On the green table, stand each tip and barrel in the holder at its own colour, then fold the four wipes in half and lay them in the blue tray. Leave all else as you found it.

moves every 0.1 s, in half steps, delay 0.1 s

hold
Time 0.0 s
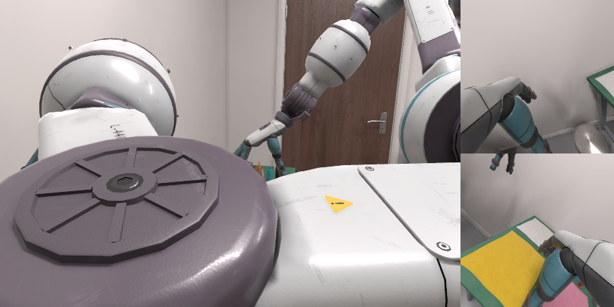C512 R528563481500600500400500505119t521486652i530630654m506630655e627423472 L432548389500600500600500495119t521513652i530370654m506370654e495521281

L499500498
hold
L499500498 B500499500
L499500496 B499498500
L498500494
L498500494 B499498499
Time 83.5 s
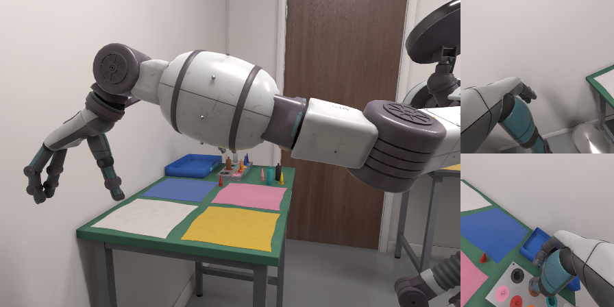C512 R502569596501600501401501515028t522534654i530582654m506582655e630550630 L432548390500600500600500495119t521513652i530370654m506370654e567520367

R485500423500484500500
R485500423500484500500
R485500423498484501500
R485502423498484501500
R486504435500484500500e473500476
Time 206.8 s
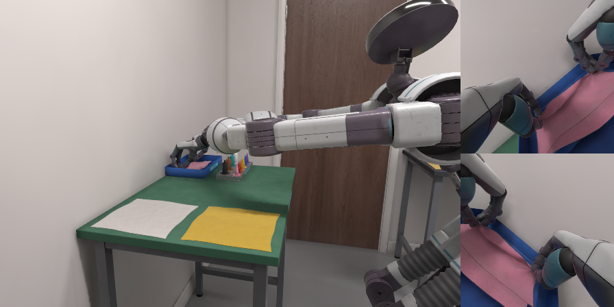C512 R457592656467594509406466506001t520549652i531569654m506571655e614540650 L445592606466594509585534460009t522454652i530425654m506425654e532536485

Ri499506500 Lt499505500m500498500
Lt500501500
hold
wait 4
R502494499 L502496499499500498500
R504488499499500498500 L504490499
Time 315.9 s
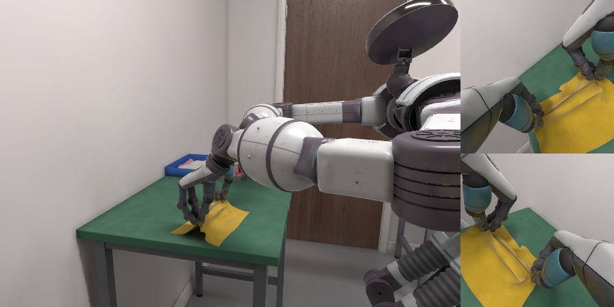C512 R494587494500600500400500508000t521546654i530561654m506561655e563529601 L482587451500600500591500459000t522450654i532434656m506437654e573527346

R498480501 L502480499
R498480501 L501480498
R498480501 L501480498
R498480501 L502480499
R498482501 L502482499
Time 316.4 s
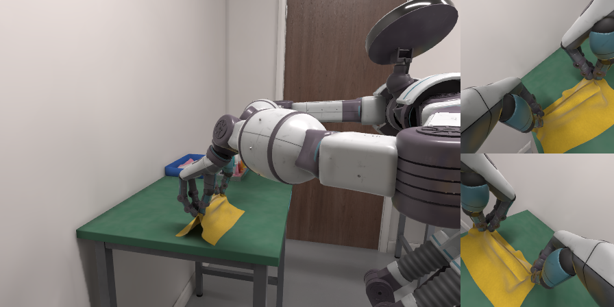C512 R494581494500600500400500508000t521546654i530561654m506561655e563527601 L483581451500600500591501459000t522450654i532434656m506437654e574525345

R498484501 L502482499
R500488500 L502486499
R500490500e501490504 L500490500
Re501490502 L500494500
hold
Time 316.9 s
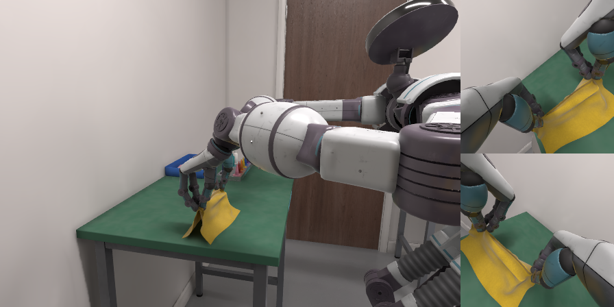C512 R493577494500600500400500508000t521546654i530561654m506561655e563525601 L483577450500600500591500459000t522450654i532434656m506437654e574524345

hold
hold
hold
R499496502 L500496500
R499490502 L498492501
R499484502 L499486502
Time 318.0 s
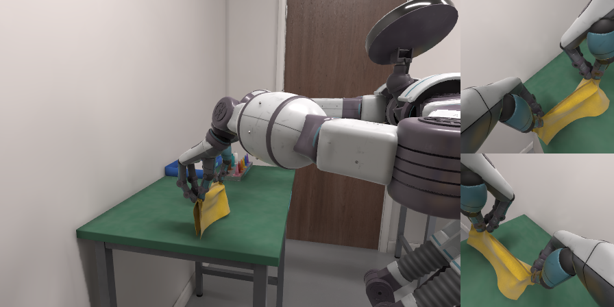C512 R492571495500600500400500508000t521546654i530561654m506561655e563522601 L482571451500600500591500459000t522450654i532434656m506437654e573523346

R495472505 L495472505
R495472505 L494472508501502502500
R492472510 L493472512
R490470517 L491470519
R488472526501500502500 L488472530501500502500
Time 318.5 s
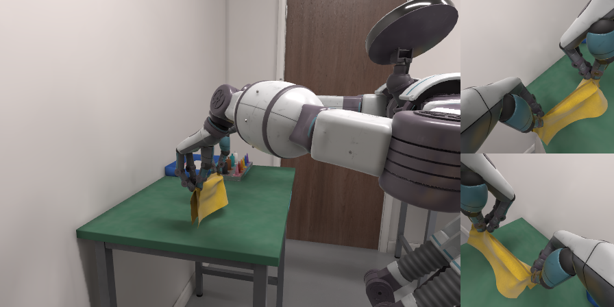C512 R491563497499600501400499508000t521546654i530561654m506561655e563517602 L481563453499600500591501459000t522450654i532434656m506437654e571521347

R487476537 L484478540
R484484546499500502500e520492534 L482486548501500504500
R479490553499500504500e523492537 L482490555
R480492557501498504500e522498535 L481492559501500504500
R481492559501500504500e525498539 L481492559
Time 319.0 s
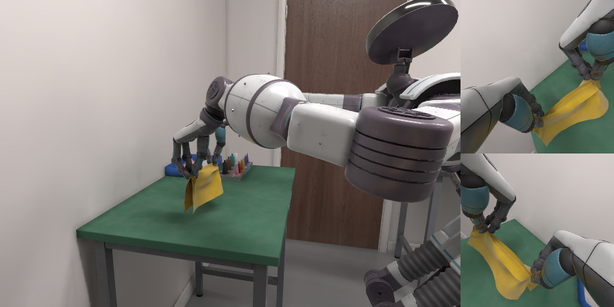C512 R486558509496600501400496508000t521546654i530561654m506561655e567515609 L476559466497600501591503459000t522450654i532434656m506437654e562520354

R479492560 L480492557501500504500
R478490558501500504500 L480490557
R480492557501500504500 L480492557501500504500e462494544
R480492557501500504500 L481492559501500504500
R481492559 L481492559501500504500
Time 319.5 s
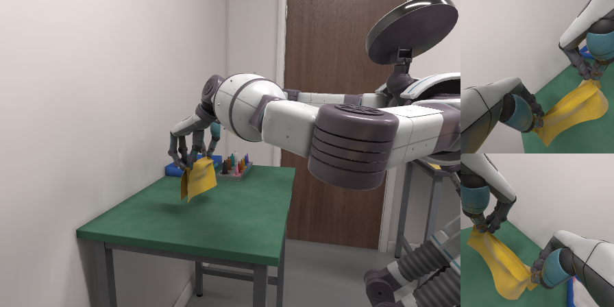C512 R481556524494600502400493507000t521546654i530561654m506561655e573514618 L471556481494600502591506459000t522450654i532434656m506437654e551520366

R481492559501500504500 L480494557501500504500
R478492558e524494529 L480492557501500504500
R478492558499500504500 L480492557501500504500
R480490557 L480492557501500504500
R481492559501500504500 L480492557501500504500
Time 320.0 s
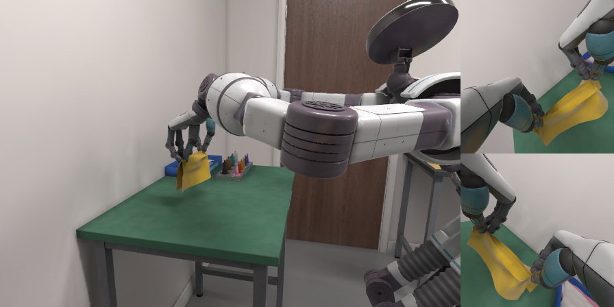C512 R475554540491600502401490507000t521546654i530561654m506561655e580514626 L465554497491600503591509459000t522450654i532434656m506437654e542519379

R480492557501500504500 L481490559501500504500
R481492559501500504500e520498521 L481492559501500504500
R480492557501500504500e518494520 L481492559501500504500e475490552
R479492560e520500519 L480492557501500504500
R479490560501500504500e519496518 L480488557502500506500
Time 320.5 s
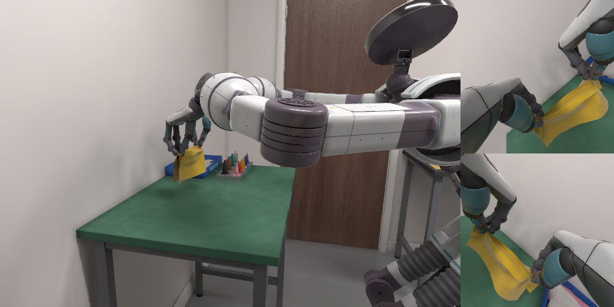C512 R470551556488599503401488507000t521546654i530561654m506561655e586514632 L460552513489599503590512459000t522450654i532434656m506437654e534519393

R481494553501500504500 L483494552
R489494534 L489494534
hold
hold
hold
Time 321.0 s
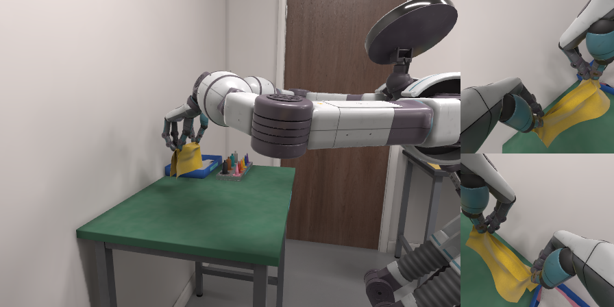C512 R466550566486599504401486507000t521546654i530561654m506561655e589514635 L456551522487599504590513459000t522450654i532434656m506437654e530517402

hold
hold
hold
L501500502
R500500500 L500500500
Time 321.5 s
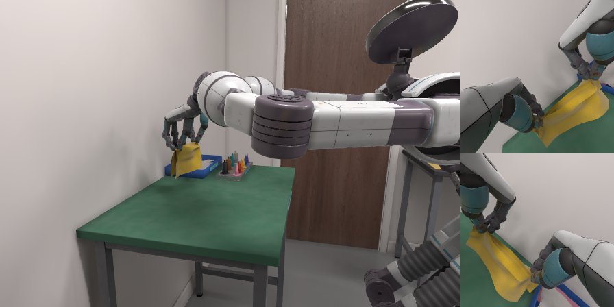C512 R467550565486599504401486507000t521546654i530561654m506561655e589514635 L457551522487599504590514459000t522450654i532434656m506437654e530517402

hold
hold
hold
R492498525 L492498525501500502500
R484494548501500502500 L485494550501500504500
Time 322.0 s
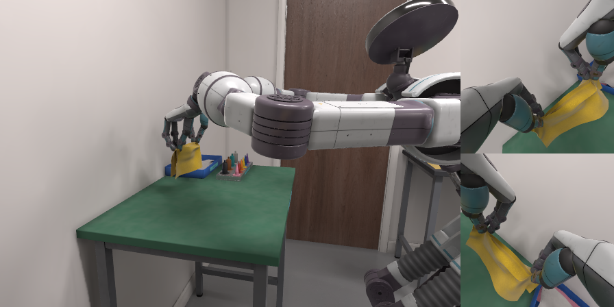C512 R466550566486599504401486507000t521546654i530561654m506561655e589514635 L456551522487599504590514459000t522450654i532434656m506437654e530517402

R480492564499500504500 L482492563
R483494565499500504500 L482492563501500504500
R484494562502500506500e519500516 L485494560502500506500
R487494558502500506500e519498516 L487494558502498506500
R489494559502502506500e521502517 L489494559502498506500
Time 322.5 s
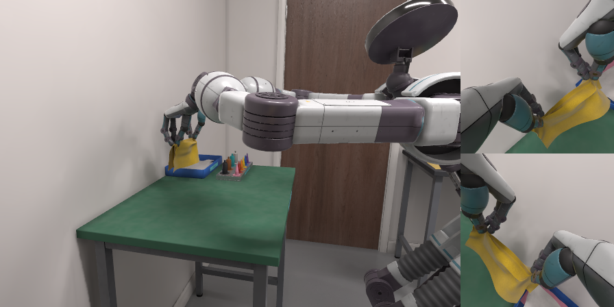C512 R462549581484599504402483507000t521546654i530561654m506561655e593515639 L452549537484599505590516459000t522450654i532434656m506437654e526516416

R492498560502500506500e524506518 L492498562502500508500
R492498562502500506500e521504517 L495498564502502508500
R493500564502500506500e528506519 L494500562502500508500
R496500561500500508500e528508519 L496500561502500508500
R497498563500500508500e528506519 L498498561502500508500
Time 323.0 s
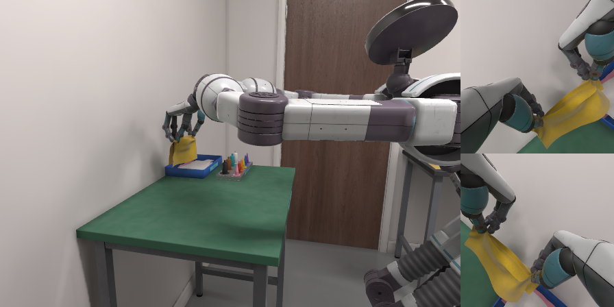C512 R459548599478597506403478506000t521546654i530561654m506561655e599516643 L449548555478597506589522460000t522450654i532434656m506437654e523516431

R498502563502500508500 L500502562502500506500
R497500563502502508500 L496500561502500508500
R496500561502500508500 L496498561502500508500
R496500561502500508500 L498500561502500508500
R498500563502500508500e520504513 L498500561502500508500
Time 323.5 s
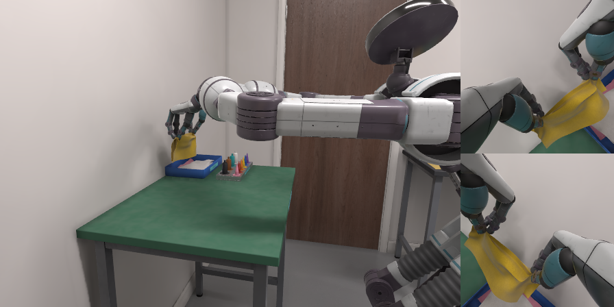C512 R458548614472596507404472506000t521546654i530561654m506561655e606518648 L448548570473596507587527460000t522450654i532434656m506437654e523516446

R498500561502500508500e518500512 L498502563502500508500
R497500563502502508500e520502511 L498500563502500508500
R497500563502500508500 L496500561502500508500
R496500561502500508500 L496500561502500508500
R496500561500500508500 L498502561503500510500
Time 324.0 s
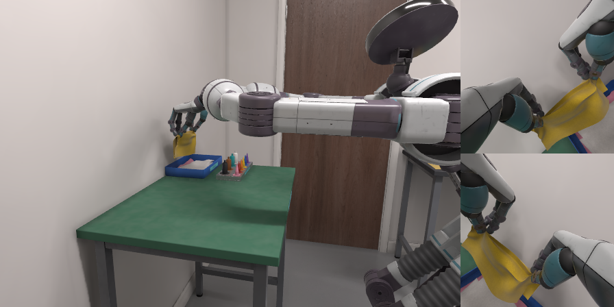C512 R457548631466594509406466505000t521546654i530561654m506561655e611519651 L447548587468594509586533460000t522450654i532434656m506437654e524516462

R497502557501500510500 L499502556503500512500
R498506554503500510500 L497504551503500512500
R494508545503500510500e510504506 L494506545503500510500
R490510540502502508500 L490510540502500508500
R488512532502502506500 L490514532502500506500
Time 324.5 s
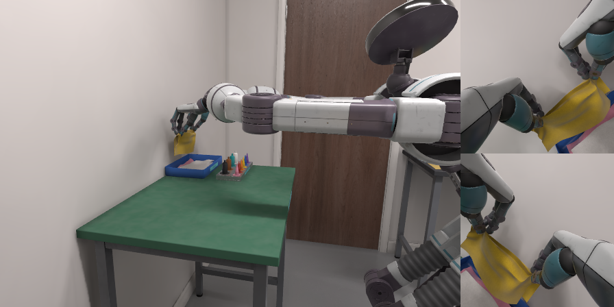C512 R455549647458590510409458505000t521546654i530561654m506561655e615522653 L446549603459591511582541461000t522450654i532434656m506437654e527517476

R487514528502500506500 L488514526502500506500
R489512522 L489514520502500506500
R492512517501500504500 L492512517
R494510510 L494508510501500504500
R496508507 L495506505e502496508
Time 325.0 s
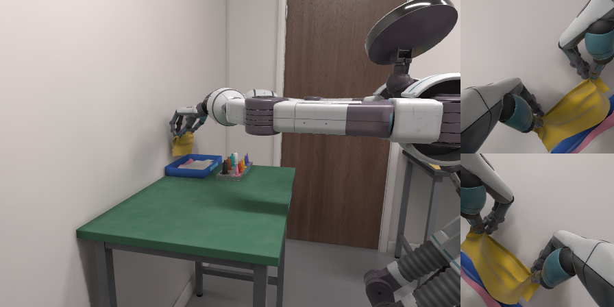C512 R452552653455589511411454505000t521546654i530561654m506561655e614524652 L443552609456589511581545461000t522450654i532434656m506437654e530519484

R497502503501500502500 Le501492504
L501500502
hold
hold
hold
hold
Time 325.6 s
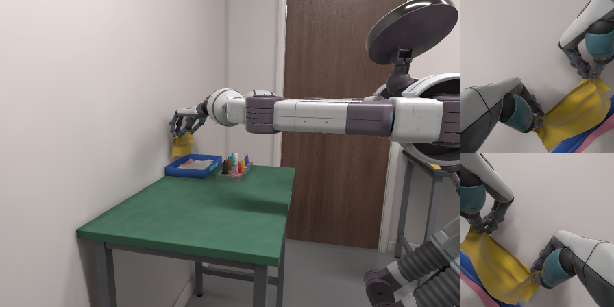C512 R452553654454588511412454504000t521546654i530561654m506561655e614525652 L442553610455589512580546462000t522450654i532434656m506437654e530518485

hold
L499498498
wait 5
R502504499 L500504500
R502508499499500498500 L502510499
R504514501501500496500 L502516499499500498500
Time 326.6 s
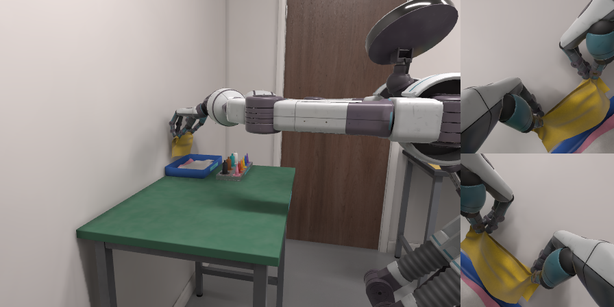C512 R452553654454588511412454504000t521546654i530561654m506561655e614525652 L442553610455589512580546462000t522450654i532434656m506437654e530518485

R504516501501500496500 L502518501
R504518501499500496500 L502520501499500496500
R506520500499502496500 L504522501
R506522500498502494500 L504522501499500496500
R506522498498500494500 L504522499
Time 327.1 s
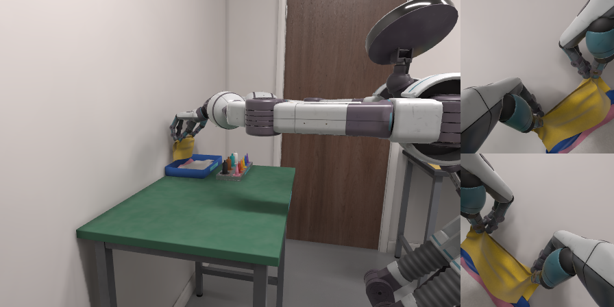C512 R453557654457590511410457505000t521546654i530561654m506561655e614526652 L443557610457590511581544461000t522450654i532434656m506437654e530520485

R508520498498500494500 L504520499499500496500
R510518499498500494500 L504520499
R510516499498500494500 L504520501499500496500
R510518499498500494500 L506522500499500496500
R510518497498500494500 L508520500498500494500
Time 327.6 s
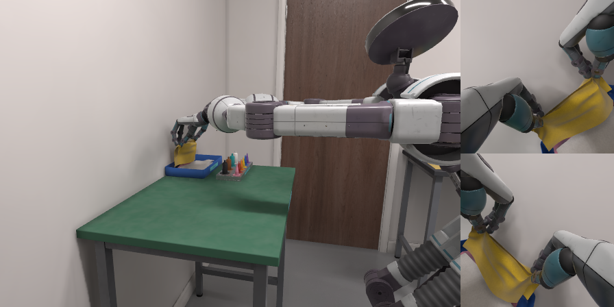C512 R456562654462592510408461506000t521546654i530561654m506561655e615527652 L444563610460591511582541461000t522450654i532434656m506437654e531523485

R510518497498500494500 L510520497498500494500
R512518497498500494500e505496503 L510518497498500494500
R512518497498500494500 L512518497498500494500
R512516497498500494500 L512516497498500494500
R512518497498500492500 L512518497498500494500
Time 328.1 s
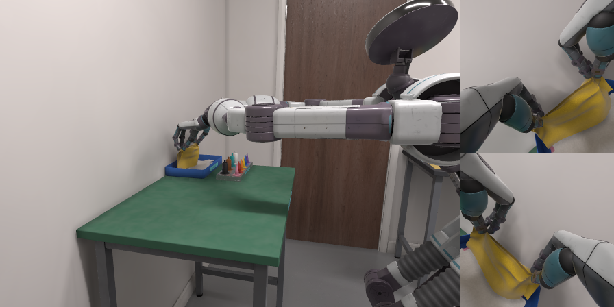C512 R459568653467594509406466506000t521546654i530561654m506561655e616527653 L447569609464593509584536460000t522450654i532434656m506437654e531525485

R512520497498500492500 L512518497498500494500
R510520497498500492500 L512518497498500492500
R510520497497500490500 L512518497497500490500
R512520497497500490500 L512520499497500490500
R512520497498500492500 L512520499497500490500
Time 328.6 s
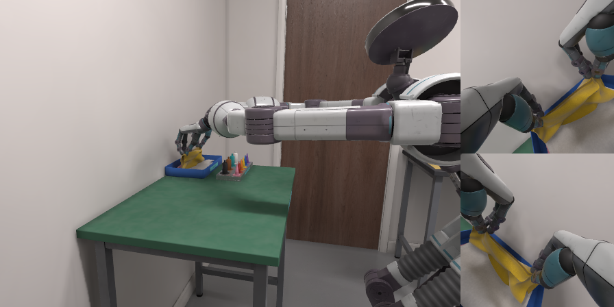C512 R462573652474596507404474507000t521546654i530561654m506561655e616528653 L451574608471595507587530460000t522450654i532434656m506437654e530527485

R512520499498500492500 L512520497497500490500
R512520499498500492500 L514518496497500490500
R512520497498500492500 L514520496498500492500
R512520497497500490500 L514520496498500492500
R510520497497500490500 L512520497497500490500
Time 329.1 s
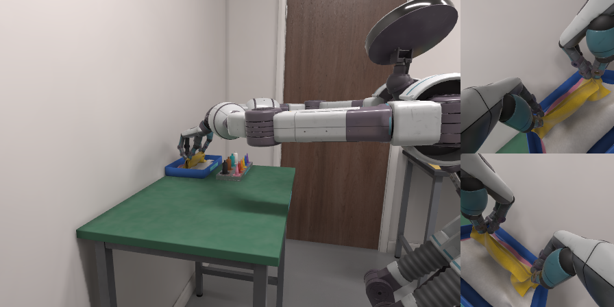C512 R466579651481598505402481508000t521546654i530561654m506561655e616529653 L455580608479598505589521459000t522450654i532434656m506437654e531528485

R510518497498500492500e496494499 L512516497497500490500
R512518497498500492500 L512518497497500488500
R512514497498500492500i499484493 L512516497497500490500
R510514497498500494500 L512514497498500492500
R508516498498500494500 L512514497498500492500
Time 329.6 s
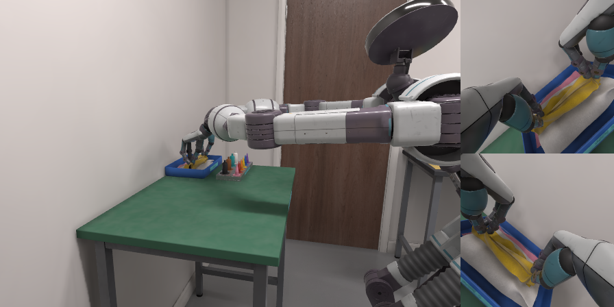C512 R469584650488599503401488508000t521546654i530561654m506561655e615528653 L458585607487599503590513459000t522450654i532434656m506437654e531530486

R510518499500500492500 L510516497498500492500
R508514498500500492500 L510514497498500494500
R508512498498500494500 L509512495498498492500
R508510498498500494500 L507510496
R506508500 L506508498499500496500
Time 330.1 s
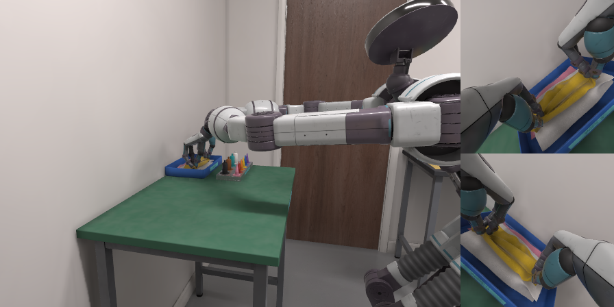C512 R472588649495600502400495508000t519546654i527558653m506561655e615529652 L462589606494600501591506459000t522450654i532434656m506437654e531531486

R502504499499498498500
L500502500499500498500
R500500500
hold
hold
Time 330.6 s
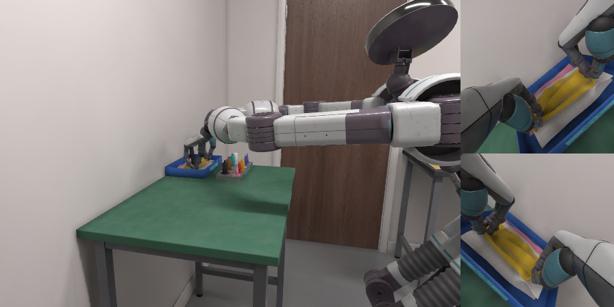C512 R472589649497600501400497507000t519546654i527558653m506561655e614529652 L462590606496600501591504459000t522450654i532434656m506437654e532532486

R504500499499500498500 L501500498
R506500498 L505498496499500498500
R508500500499500498500 L509498495
R510500499 L510498497499500496500
R512498499499500496500 L510498497
R512498499 L512498497499500496500
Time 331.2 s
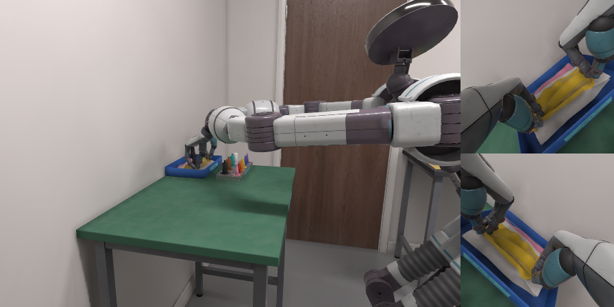C512 R474589649498600501400498507000t519546654i527558653m506561655e615529653 L464590605498600501591502459000t522450654i532434656m506437654e531532485

R512498497499502496500 L511498495
R512500497 L512498497499500496500
R512498497501500496500 L512498497
R512500499 L512498497499502496500
R510498499499500498500 L511498495
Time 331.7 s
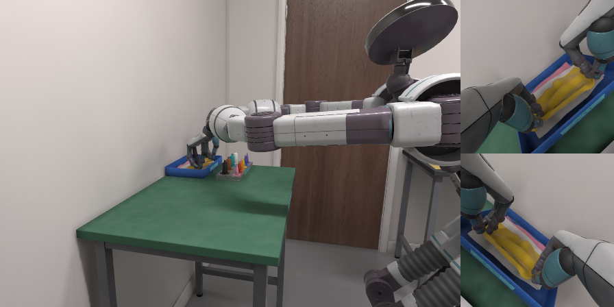C512 R478588648501600500400501508000t519545654i527558653m506561655e617528653 L467589604501600500591499459000t522450654i532434656m506437654e531531484

R510500499499500496500 L509498495499500496500
R510498497 L507498496
R508500498499500498500 L505500496
L503500497
hold
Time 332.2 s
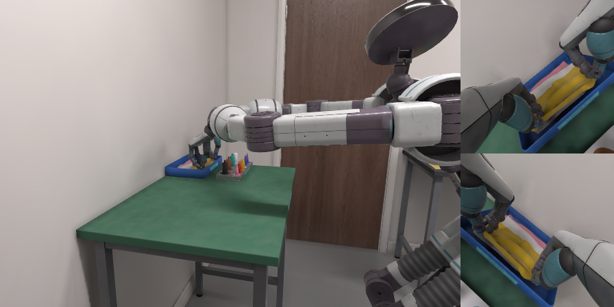C512 R480588647503600500400503508000t519545654i527558653m506561655e618528654 L470588603503600499591497459000t522450654i532434656m506437654e530531482

hold
hold
R501496502 L500496500
R499490502 L500492500
R499484502 L498486501
R498482501e500488500 L498482501
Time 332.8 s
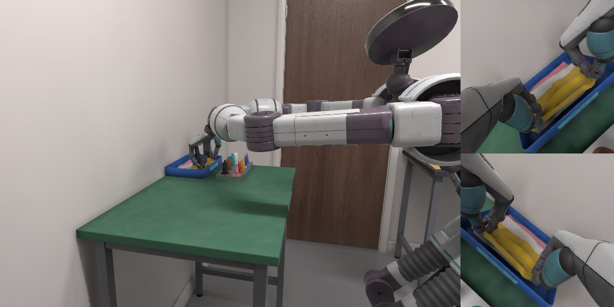C512 R480587648503600499400504508000t519545654i527558653m506561655e618528654 L470588603503600499591497459000t522450654i532434656m506437654e530531482

R496478501501498502500e498486501 L496478501
R496474501 L496476499501500502500
R499476502501500502500 L496474499
R497474503 L496472501501500502500
R497474503501500502500 L496474501
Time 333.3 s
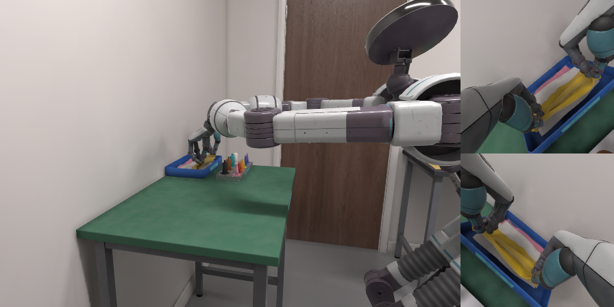C512 R479581648502600500400502508000t519545654i527558653m506561655e618525654 L469582603502600500591498459000t522450654i532434656m506437654e530528483

R496474501 L496476501501500502500
R496474501 L498476501e500494500
R498474501501500502500 L500474500e500494500
R500474500 L499474498
R502476501 L502472499
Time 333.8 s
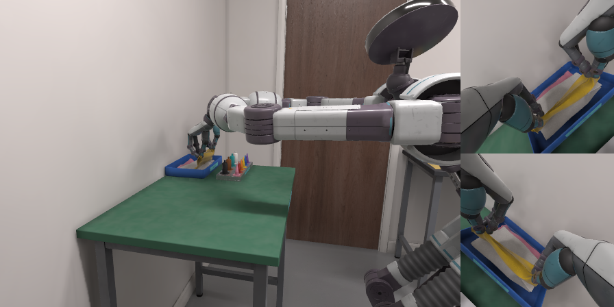C512 R478574648501600500400501508000t519545654i527558653m506561655e618523654 L468575604501600500591499459000t522450654i532434656m506437654e530525483

R504474501 L504472499
R506474500 L504476499
R506474498 L505476496
R506474498e507486502 L505476496
R506476498e507484502 L506474498
